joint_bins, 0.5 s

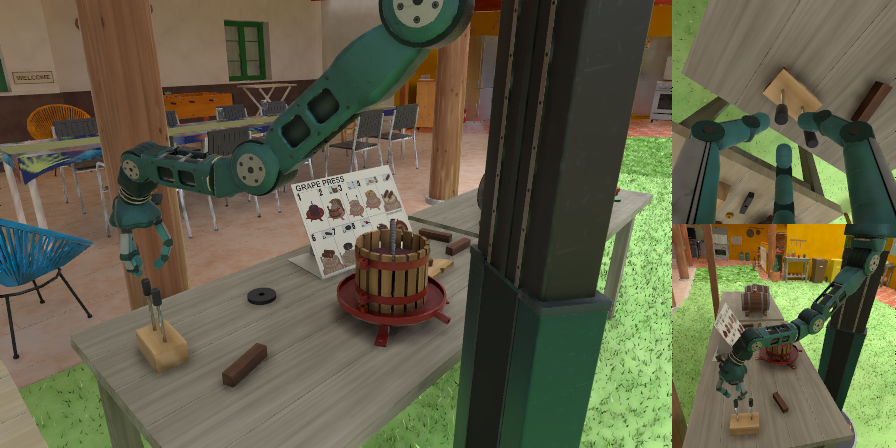R joints 32 43 52 -12 -56 -162, 571 -326 214, -1 -1 -100, -69 73 0, 34, tips 0 -26 152, 22 13 152, -22 13 152. Torso joints 811. Base. Camera 296 618 619, -14 -93 -34, -99 15 -1

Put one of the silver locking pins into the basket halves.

127 136 86 119 159 139 60 128 128 128 128 128 128 128 128 128 128 128 128 128
